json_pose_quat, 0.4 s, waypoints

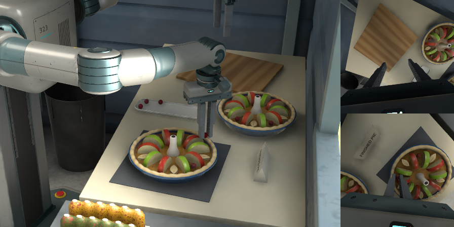R 651 -13 88, 0 0 -100, -72 -69 0, 14. L 514 460 221, 0 0 -100, 69 -72 0, 80. Base. Camera 1140 -1304 958, -37 78 -51, 90 43 1
{"right": {"position": [0.651, -0.013, 0.088], "rotation": [0.002, -0.920, 0.391, 0.000], "gripper": 0.014}, "left": {"position": [0.514, 0.460, 0.221], "rotation": [0.001, -0.927, -0.374, 0.000], "gripper": 0.080}, "base": [0.000, 0.000, 0.000]}

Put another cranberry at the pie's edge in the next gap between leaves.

{"right": {"position": [0.653, -0.008, 0.066], "gripper": 0.013}, "left": {"position": [0.514, 0.461, 0.221], "rotation": [0.003, -0.925, -0.380, 0.000]}}
